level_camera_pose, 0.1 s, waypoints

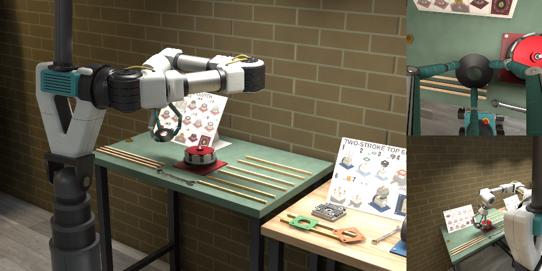R -152 711 2105, 5 93 38, 46 31 -83, 64, tips 0 -38 199, 34 20 199, -33 19 200. Camera 827, 0 32 95, 100 1 0
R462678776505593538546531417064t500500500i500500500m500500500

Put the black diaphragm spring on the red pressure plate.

R492680767503599514551511415049t500510499i486492498m514492497
